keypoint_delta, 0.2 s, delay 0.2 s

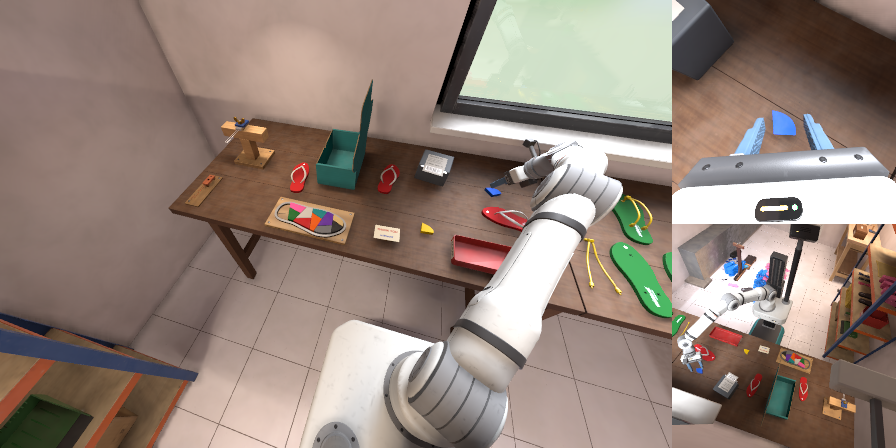R 625 627 667, -16 88 44, 94 0 34, 55. Base. Camera 685, 0 80 60, 100 0 0

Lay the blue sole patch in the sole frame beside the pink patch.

R500519499504501501496501498 B500500500
